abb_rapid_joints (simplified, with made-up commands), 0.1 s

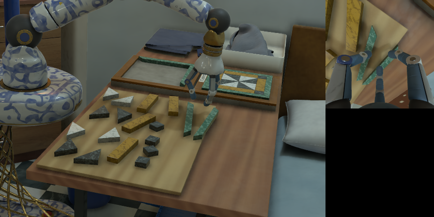R joints -29 57 -47 63 39 78 -13, 631 72 73, -7 1 -100, 100 -1 -7, 45, tips 0 -30 147, 26 15 146, -26 15 146. Torso joints 465. Base. Camera 831 -1498 723, -19 90 -40, 97 24 7
MoveAbsJ [-28.9,57.4,-46.7,63.2,39.5,78.3,-12.8], v10, fine, tool0;
g_MoveTo 44.5;
Set_thumb [0.0,-30.2,146.6];
Set_index [26.4,15.5,146.4];
Set_middle [-26.1,14.9,146.4];
Set_torso [465.2];
Set_base [0.0,0.0,0.0];

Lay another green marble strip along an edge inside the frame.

MoveAbsJ [-21.0,62.5,-46.5,53.2,40.5,82.4,-10.9], v400, fine, tool0;
g_MoveTo 45.2;
Set_thumb [0.0,-29.8,146.7];
Set_index [26.2,15.5,146.5];
Set_middle [-25.7,14.3,146.6];
Set_base [0.0,-0.1,0.0];
